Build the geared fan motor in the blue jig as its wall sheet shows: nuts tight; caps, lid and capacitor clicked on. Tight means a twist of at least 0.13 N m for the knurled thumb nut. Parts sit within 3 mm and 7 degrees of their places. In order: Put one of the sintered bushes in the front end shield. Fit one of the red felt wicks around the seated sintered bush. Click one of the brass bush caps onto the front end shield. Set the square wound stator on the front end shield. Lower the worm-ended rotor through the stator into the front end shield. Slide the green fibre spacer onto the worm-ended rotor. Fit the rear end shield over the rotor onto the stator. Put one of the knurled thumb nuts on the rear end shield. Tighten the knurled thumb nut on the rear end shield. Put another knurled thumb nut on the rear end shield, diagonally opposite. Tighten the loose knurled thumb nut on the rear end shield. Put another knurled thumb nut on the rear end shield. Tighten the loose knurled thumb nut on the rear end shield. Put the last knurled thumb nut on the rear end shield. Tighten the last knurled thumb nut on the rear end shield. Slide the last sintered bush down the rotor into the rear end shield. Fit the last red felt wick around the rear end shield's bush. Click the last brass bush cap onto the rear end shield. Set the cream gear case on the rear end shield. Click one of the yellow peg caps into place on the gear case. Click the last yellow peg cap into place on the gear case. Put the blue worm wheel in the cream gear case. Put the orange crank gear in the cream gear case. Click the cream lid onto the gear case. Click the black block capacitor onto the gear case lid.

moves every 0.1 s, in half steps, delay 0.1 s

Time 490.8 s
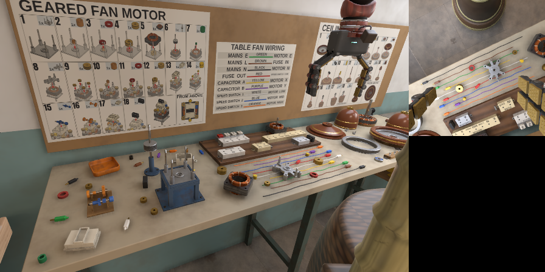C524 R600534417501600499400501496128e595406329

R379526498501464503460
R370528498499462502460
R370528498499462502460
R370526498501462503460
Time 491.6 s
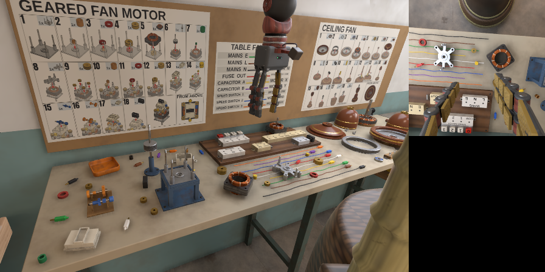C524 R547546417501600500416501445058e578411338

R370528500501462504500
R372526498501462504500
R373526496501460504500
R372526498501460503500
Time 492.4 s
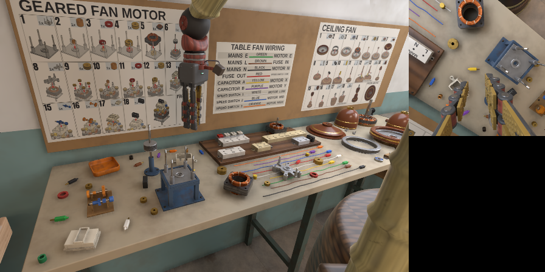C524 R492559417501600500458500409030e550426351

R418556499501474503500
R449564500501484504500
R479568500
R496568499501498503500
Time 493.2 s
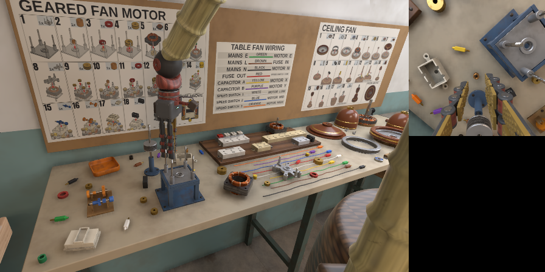C524 R476586418501600500473500404030e532446360

R503520499
R503506497
R503498497
hold
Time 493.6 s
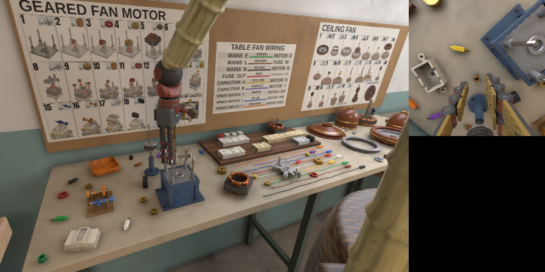C524 R476591418500600500473500404030e531450362

hold
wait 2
R503494497
R504492495
hold
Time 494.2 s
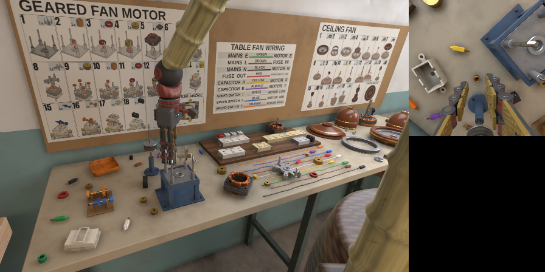C524 R476591418500600500473500404030e531449362

hold
hold
R502506501
R500516500
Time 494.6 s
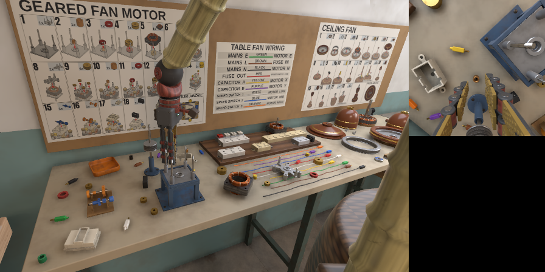C524 R476591417500600500473500404030e531449361

R498530499
R496538501
R497544501
R497540501
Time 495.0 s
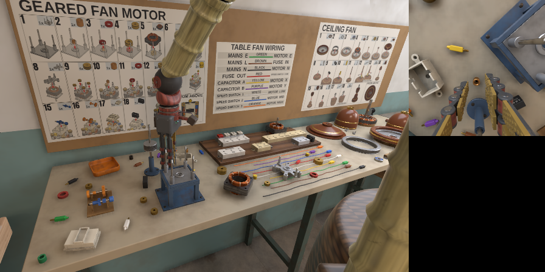C524 R475598418500600500473500404030e529454363

R501530498
R503518499
hold
R503498499
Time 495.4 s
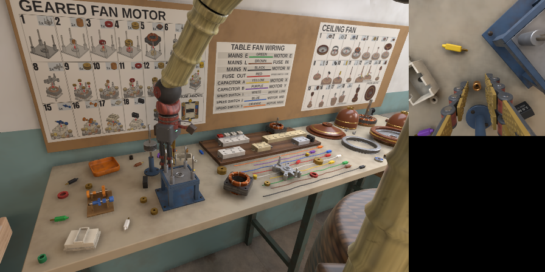C524 R475605418500600500473500404030e527459365

R501496498501500503470
hold
R503496499500500500500
hold
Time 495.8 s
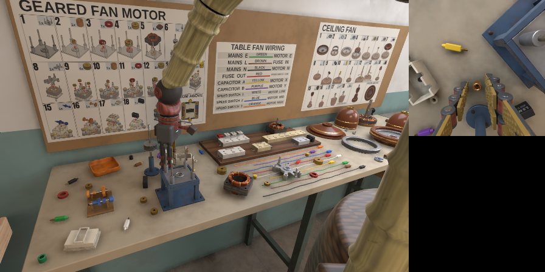C524 R475605418499600500473500404029e527459365

hold
hold
hold
hold
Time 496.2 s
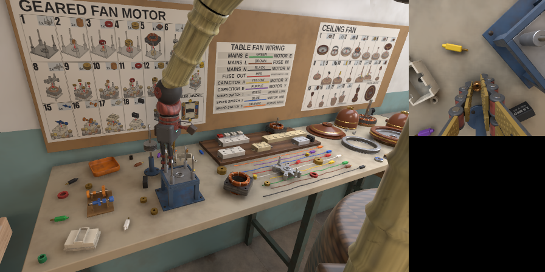C524 R475605418500600500473500404013e527459366

hold
hold
hold
hold
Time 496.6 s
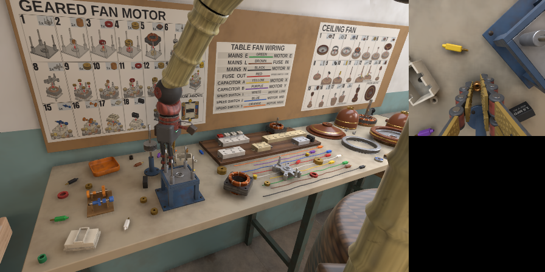C524 R475605418500600500473500404012e527459365

R501482496
R502466494
R505438491500504500500
R509414484500510500500
R509390480500516500500
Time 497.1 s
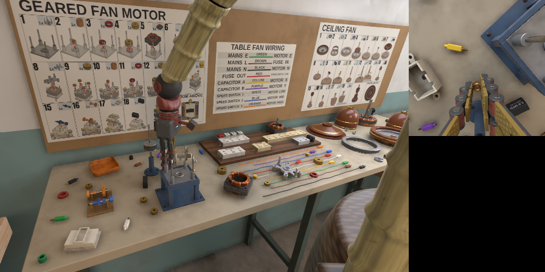C524 R475599417500600500472500404012e529454363

R511382474498518499500
R514382469498522499500
R516388463498528499500
R522408446499540497500
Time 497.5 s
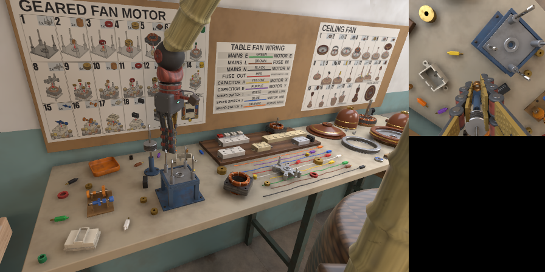C524 R477576413499600501460500408012e536438355

R529434430499552497500
R533466418498558499500
R532488420498558499500
R526504439498546499500
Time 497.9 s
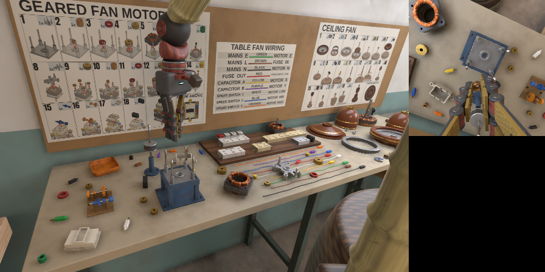C524 R482562400499600501432500427012e544426343

R516508463498528499500
R507506484498512499500
R504500495498504499500
hold
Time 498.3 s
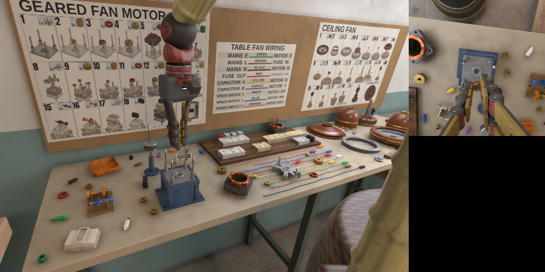C524 R486563391500600501417500445012e546424339

hold
hold
hold
R501506496
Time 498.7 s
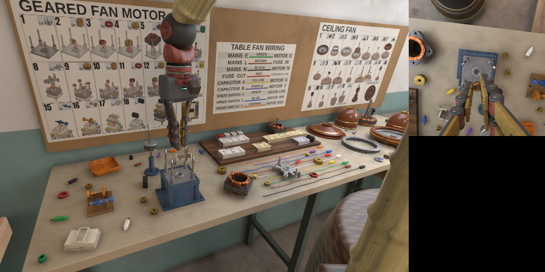C524 R486563391500600500416500445012e546424339

R503518497
R503538497
R503552499502500501500
R503560499
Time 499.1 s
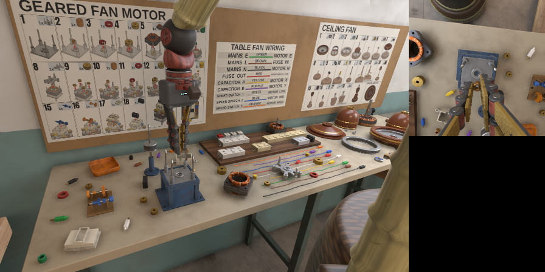C524 R486568391500600500417500445012e544426341

R503558499
R503544499
R503528497
R501510496
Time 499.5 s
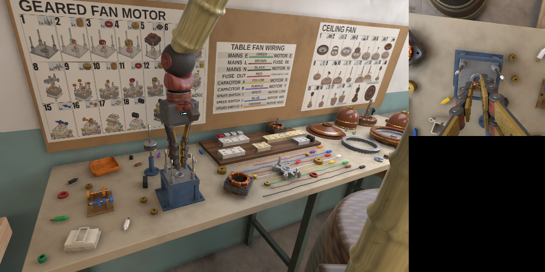C524 R486580391500600500417500445012e539432345

hold
hold
R503496499
hold
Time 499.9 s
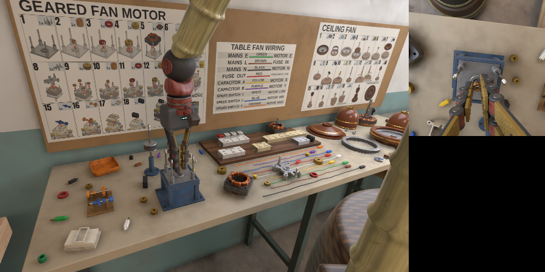C524 R486582391500600501417500445012e539433345

R503502499500502500500
R503506499500504500500
R501510498500514500500
R501510498500526500500
R503508499500534500500
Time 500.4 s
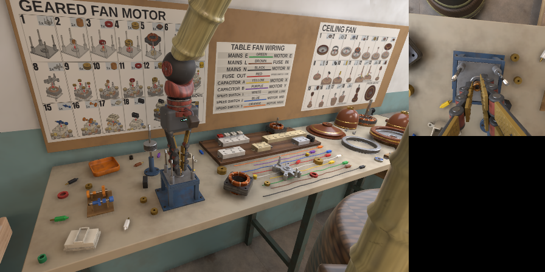C524 R486584391500600500414500449012e538434346

R503504499500534500500
R503502497500528500500
R503500497502518501500
R501498496502508501500
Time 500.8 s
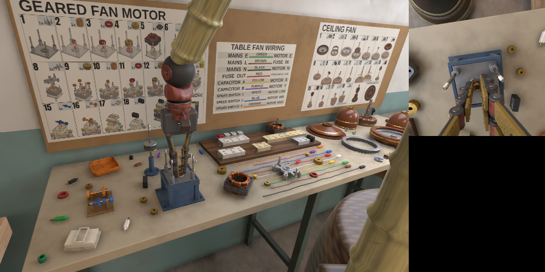C524 R486586391501600500405501470012e537435347

hold
R503498499
hold
R503498499500500500510
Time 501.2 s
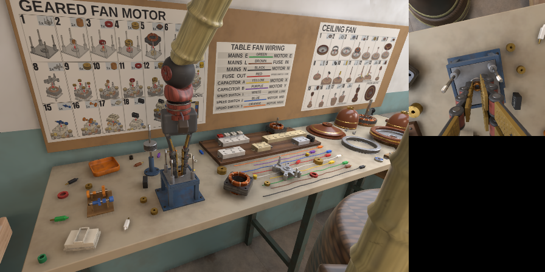C524 R486586391500600501404501473012e537435346

hold
hold
hold
hold
hold
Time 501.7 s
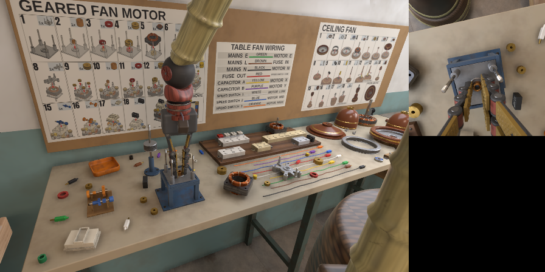C524 R486586391501600501404501473018e537435347

hold
hold
R503484499
R503468499
R501444498
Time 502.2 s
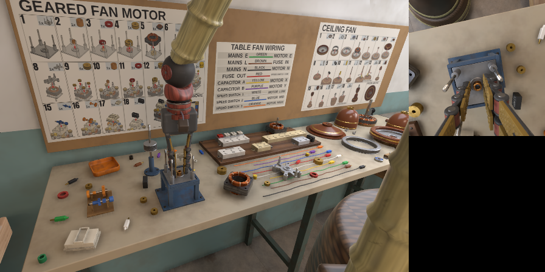C524 R486585391501600501404501473022e537435346

R501428496
R501416498
R501416498
R494420498
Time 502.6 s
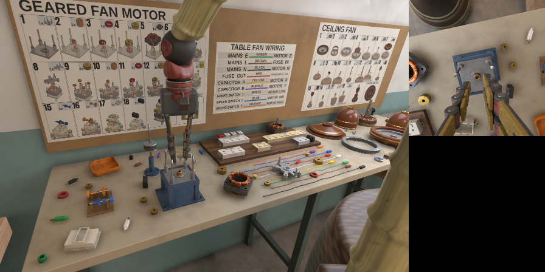C524 R486570391500600501404500473022e543427342

R482430496498502499520
R453456495498504499500
R420486495500506500500
R395520493500506500500
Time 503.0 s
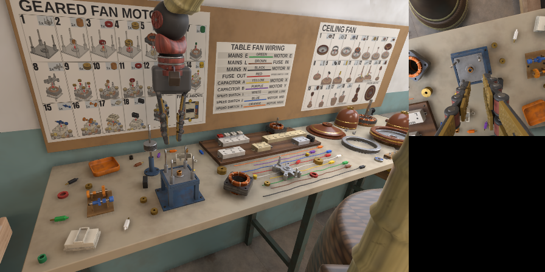C524 R479558391500600501403500475022e545423338

R383540491500506500500
R381550491499508502500
R383554491499508502500
R385554490501508503500
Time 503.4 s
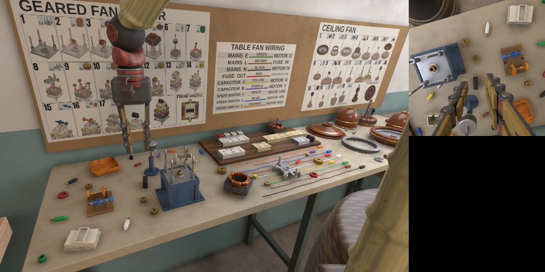C524 R454567389501600500402501480035e529435341

R385556490501508504500
R383556491501508504500
R385558492501506504500
R385558492501506504500
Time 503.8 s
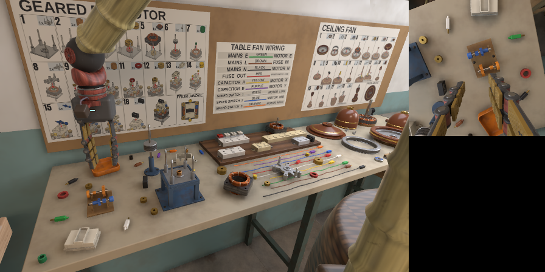C524 R430580388501600500401501486042e512454344

R389556491501508504500
R401552493
R416550494501506503500
R432546495
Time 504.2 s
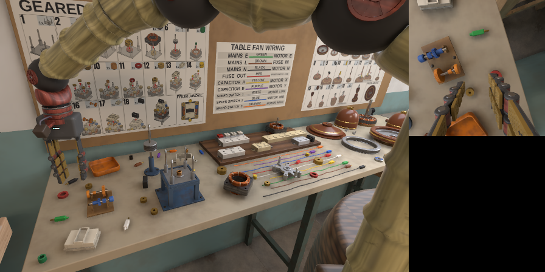C524 R407592386501600500401501490042e498479344

R455538496
R478524497501502504500
R494508498
hold
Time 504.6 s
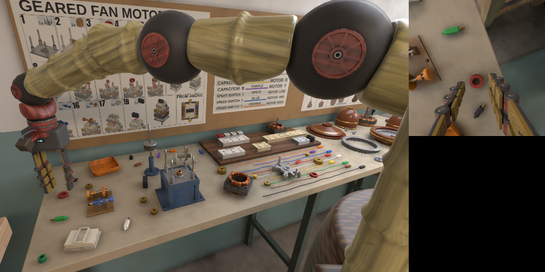C524 R398600386501600500400501492042e492500344

hold
hold
hold
hold
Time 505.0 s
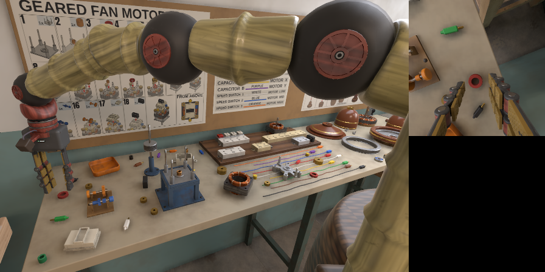C524 R398599386500600500400500492042e492500344

R510494495
hold
hold
hold
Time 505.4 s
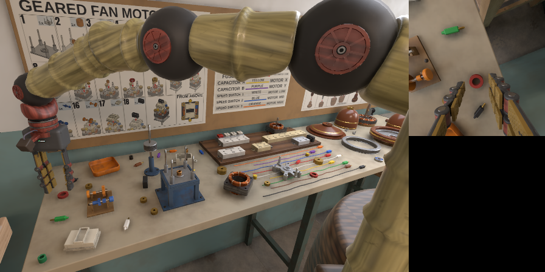C524 R399599386500600500400500492042e492499344

hold
R506510496
R508520496
R508526496
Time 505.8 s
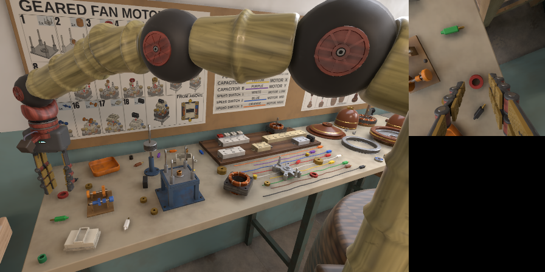C524 R399601386500600500400500492042e492500344

R505520497
hold
R506500496
R505494497
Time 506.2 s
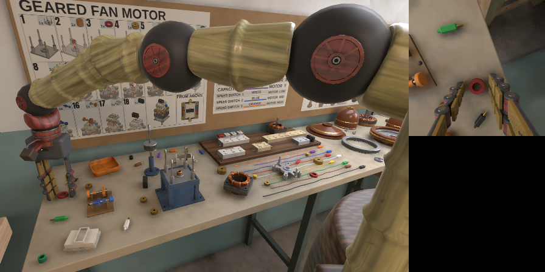C524 R399605386500600500400500492042e492504344

R508496496500500500473
hold
hold
hold
hold
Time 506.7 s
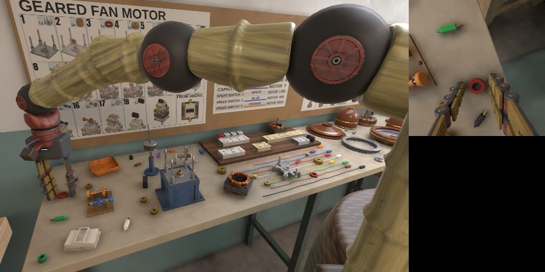C524 R399606386500600500400500492042e492504344

hold
hold
hold
hold
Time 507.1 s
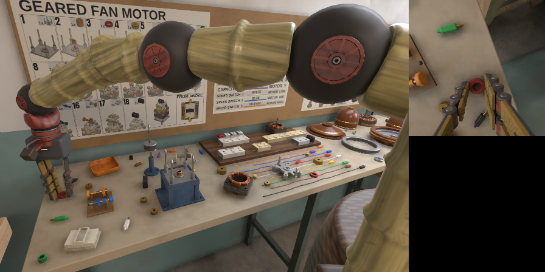C524 R399605386500600500400500492027e492504344

hold
hold
hold
R508480496e500526500
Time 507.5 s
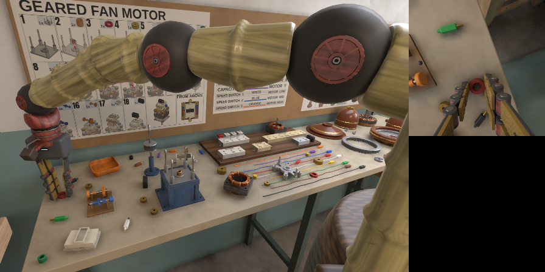C524 R399605386500600500400500492026e492504344

R513464498
R534444498
R557432500500502500500
R575430501
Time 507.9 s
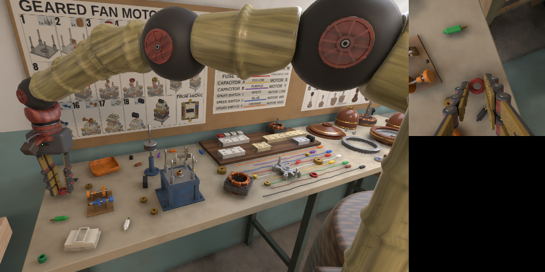C524 R401600386500600500400500492026e494495344

R590436502501502498500
R598442502499504497500
R606440503499504497500
R616438506499504497500
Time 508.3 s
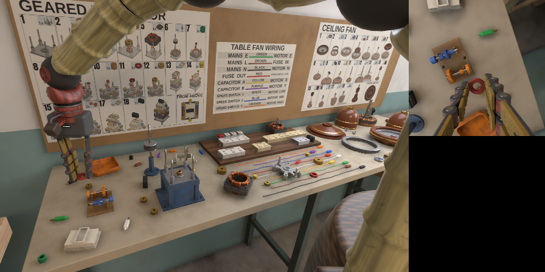C524 R419587387499600501400499494026e504469344

R622436506
R625434505499504496500
R623436504
R622438506499504496500
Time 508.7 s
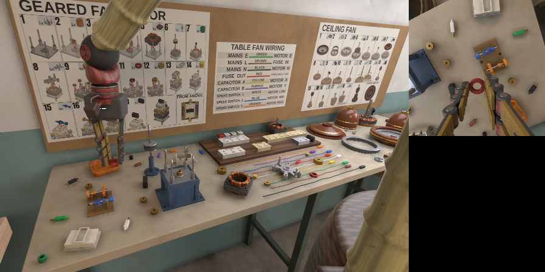C524 R443575388499600500400499496026e520447342

R622444506499504497500
R624454507499504497500
R622476506
R612502505499504496500
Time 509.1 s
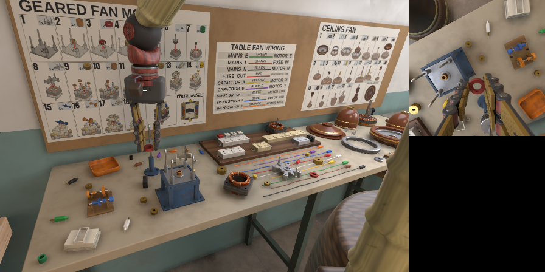C524 R468564390499600500400499499026e538431339

R580530505
R547552503
R518564502501500498500
R507562498
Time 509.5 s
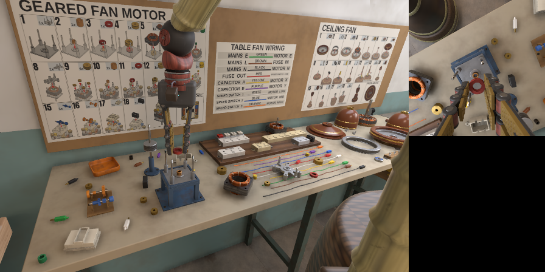C524 R486569391500600500400500501026e545429340

R503546497
R503526497
hold
R503500499
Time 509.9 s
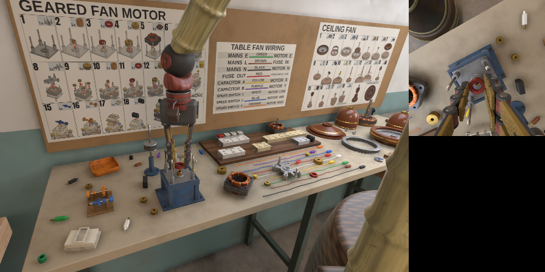C524 R486580391501600500400501501026e541434343

hold
hold
hold
hold
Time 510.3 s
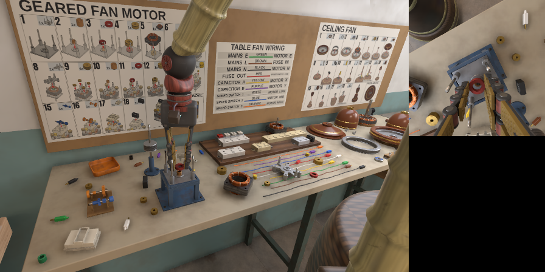C524 R486580391500600500400500501026e541434343

R501496498
R498496499
hold
R501496498
hold
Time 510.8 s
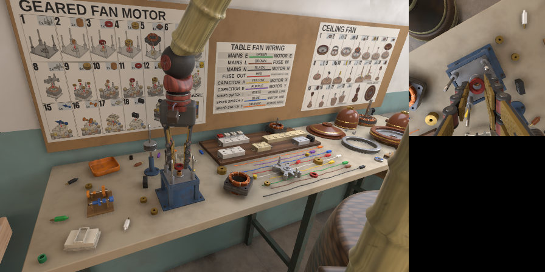C524 R486580391501600500400501501026e541434343

hold
R503502499500502500500
R503508499500506500500
R503512499500518500500
R503510497499530502500
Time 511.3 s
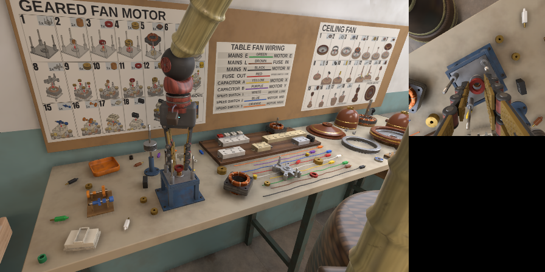C524 R486582391501600500400501504026e541435344

R503508497499538502500
R503506497502538501500
R503506499502530501500
R501506498500518500500
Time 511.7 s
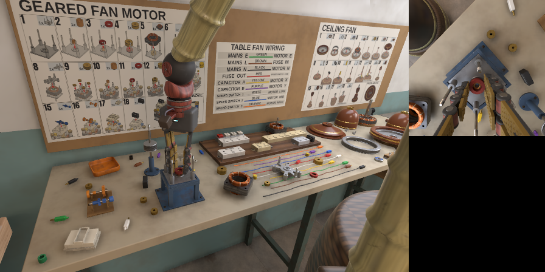C524 R486584391500600500405500530026e540436344

R501504498
R503502499500502500500
hold
hold
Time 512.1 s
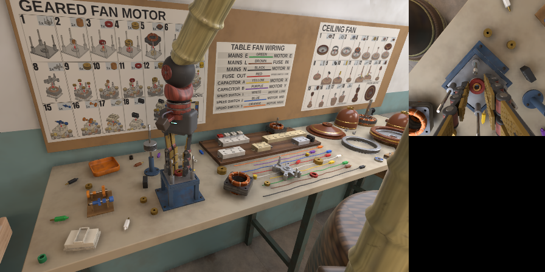C524 R486586391500600500406500535026e539437345

hold
hold
R501498498500500500510
R501498498500500500507
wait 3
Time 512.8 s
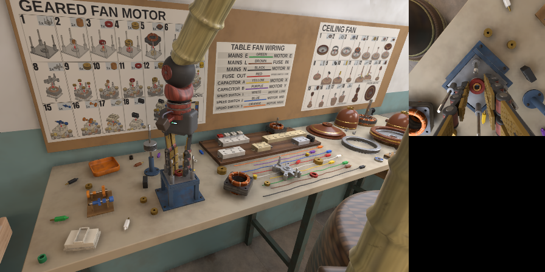C524 R486586391500600500406500535026e539437345

hold
hold
hold
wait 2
R503482499
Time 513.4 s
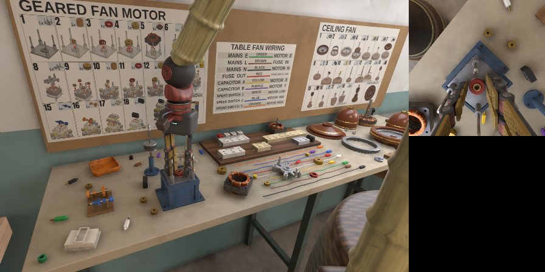C524 R486586391500600500406500535033e539437345

R503466499
R501444498
R501430496
R501420498
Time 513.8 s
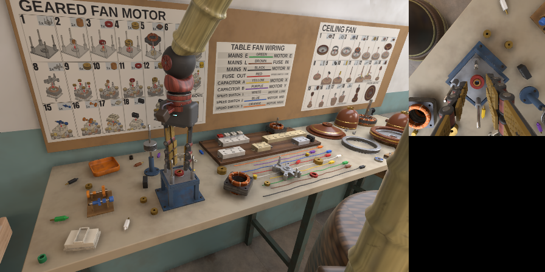C524 R486578391500600500406500535033e541434343

R505420497
R508422502500498500500
R513428511500496500517
R534452530500488500500
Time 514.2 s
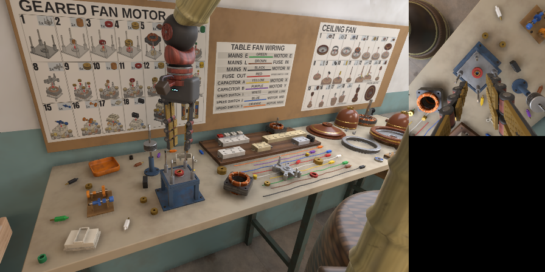C524 R487562391500600500406499534033e548426338

R557480552500482500500
R576516569499476497500
R580540577501472498500
R578564572500472500500
